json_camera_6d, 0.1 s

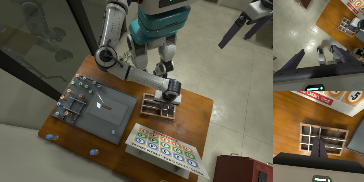R 152 88 836, -1 38 93, -98 -18 6, 3. L 421 -217 597, -1 37 93, -93 35 -15, 128. Base. Camera 852, 1 -37 -93
{"right": {"position": [0.152, 0.088, 0.836], "rotation": [-0.191, 0.908, -0.373, -0.981, -0.182, 0.061], "gripper": 0.003}, "left": {"position": [0.421, -0.217, 0.597], "rotation": [0.377, 0.862, -0.340, -0.926, 0.347, -0.146], "gripper": 0.128}, "base": [0.000, 0.000, 0.000]}

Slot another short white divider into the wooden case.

{"right": {"position": [0.152, 0.091, 0.846], "rotation": [-0.191, 0.908, -0.374, -0.981, -0.182, 0.061], "gripper": 0.000}, "left": {"position": [0.421, -0.217, 0.597], "rotation": [0.377, 0.862, -0.340, -0.926, 0.347, -0.146], "gripper": 0.128}, "base": [0.000, 0.000, 0.000]}
